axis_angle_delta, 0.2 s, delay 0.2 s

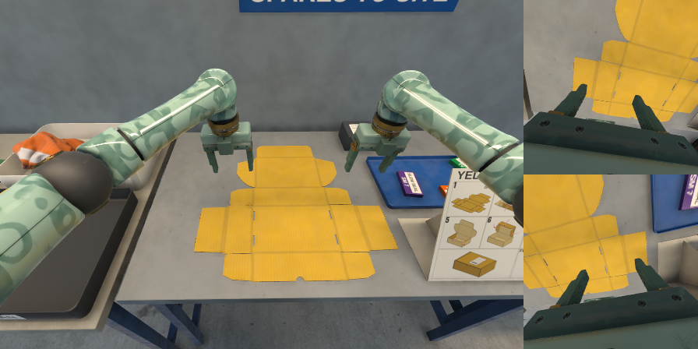R 565 -275 201, 0 6 -100, 1 -100 -6, 83. L 564 74 205, -1 -6 -100, 1 -100 6, 82. Base. Head 0 46. Camera 112 0 640, 70 0 -72, 0 -100 0

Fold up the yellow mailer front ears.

right position: 0.0 0.0 -4.0; rotation: 0.31 0.93 -0.17 0.1
left position: 0.0 0.0 -4.0; rotation: 0.95 0.24 0.19 0.3
base: 0.0 0.0 0.0
